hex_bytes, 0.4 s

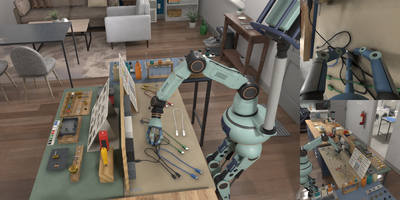R -3 1086 1117, -14 68 -72, 13 73 67, 24, tips 0 -21 147, 17 9 146, -19 8 147. Base. Camera 1965, -1 57 82, 100 2 0

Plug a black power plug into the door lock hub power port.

81281280E800800800D188008008008128047FD80E8107FA800800800
